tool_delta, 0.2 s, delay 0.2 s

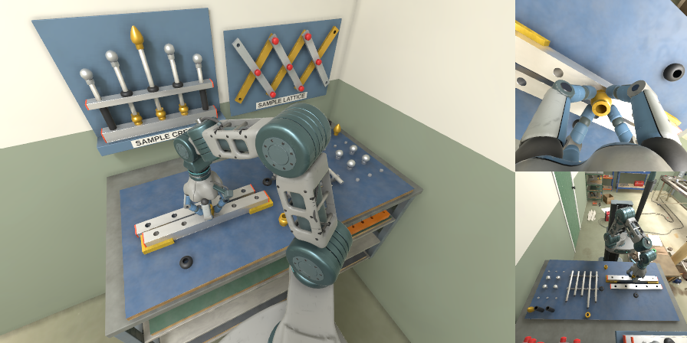R -157 598 463, 0 100 0, -98 0 -21, 30, tips 0 -24 157, 24 0 158, 0 25 157, -25 0 158. Base. Head -25 43. Camera 683, 0 68 73, 100 0 0

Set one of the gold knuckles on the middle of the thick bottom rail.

R500500482500500500519t500490500i510500499m500509500r490500499 B500500500
